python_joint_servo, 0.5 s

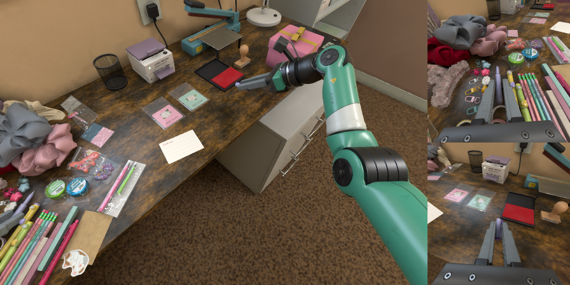R joints 31 67 45 -135 79 -53, 624 -383 64, 73 36 -58, 44 -90 0, 13. L joints 24 56 56 -130 87 -60, 596 266 14, 58 -58 -57, -71 -71 0, 17. Torso joints 70. Base. Camera 260 -39 466, 48 -31 -82, -54 -84 0
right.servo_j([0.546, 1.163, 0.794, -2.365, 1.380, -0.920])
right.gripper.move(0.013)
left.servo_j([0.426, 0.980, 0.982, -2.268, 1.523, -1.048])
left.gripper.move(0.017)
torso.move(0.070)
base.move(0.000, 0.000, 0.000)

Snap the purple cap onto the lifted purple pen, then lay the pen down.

right.servo_j([0.537, 1.148, 0.828, -2.351, 1.403, -0.935])
right.gripper.move(0.000)
left.servo_j([0.413, 1.000, 0.976, -2.273, 1.523, -1.030])
left.gripper.move(0.000)
